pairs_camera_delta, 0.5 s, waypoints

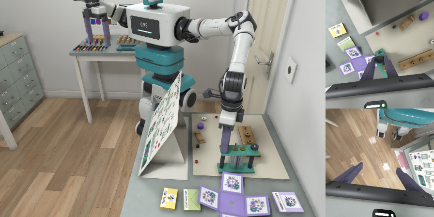R -318 -336 1213, 3 84 55, 76 33 -56, 128. L 229 134 891, 3 84 54, 37 -51 77, 33. Base. Camera 1539, -3 -84 -55

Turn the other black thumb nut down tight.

L: position x=-1 y=+0 z=-1 rotation rx=-1.6 ry=-53.1 rz=-34.5 | base forward=+0 left=+0 turn_left=+0.0
